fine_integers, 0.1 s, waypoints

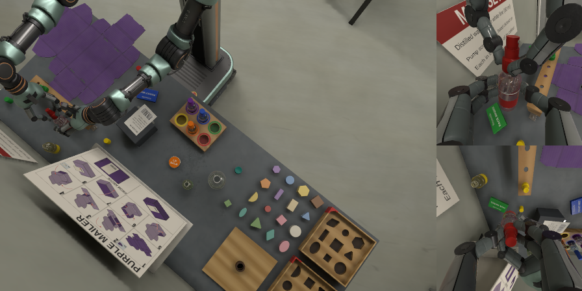R 696 18 265, 12 35 -93, -99 4 -11, 12, tips 0 -15 144, 12 15 146, -12 13 145. L 696 42 221, 53 -66 -53, -84 -44 -30, 30, tips 0 24 145, 12 -24 146, -12 -23 145. Base. Camera 564 644 1303, -13 -10 -99, -62 78 0
69621,1841,26496,-19607,19907,2381,1205,0,-1511,14446,1151,1470,14614,-1152,1339,14476,69641,4244,22095,20706,-14909,13571,3012,0,2373,14470,1152,-2384,14562,-1152,-2315,14535,0,0,0

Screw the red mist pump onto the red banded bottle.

69506,1929,26521,-19504,19970,2318,0,0,1076,13086,1152,-711,13641,-1151,-853,13305,69545,4285,22286,20634,-14948,13505,1558,0,-569,13101,1152,-70,13724,-1151,17,13687,86,-7,0
